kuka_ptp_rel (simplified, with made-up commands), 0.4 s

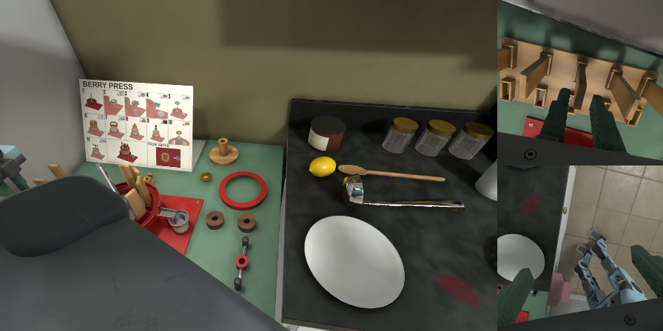R joints 130 57 -75 114 -60 115 -74, 349 -276 1261, 0 0 -100, -64 -76 -1, 110. L joints 50 112 -83 78 -57 54 -104, 135 771 933, -1 1 -100, 86 51 -1, 24. Torso joints 486. Base. Head 33 43. Camera 123 45 1414, 61 40 -68, 54 -84 0

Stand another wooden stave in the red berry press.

R: PTP_REL {A1 0.02, A2 0.03, A3 0.01, A4 0.05, A5 0.03, A6 0.00, A7 0.03}
L: PTP_REL {A1 -0.02, A2 -1.14, A3 -1.22, A4 -0.60, A5 0.33, A6 -1.33, A7 -0.28}
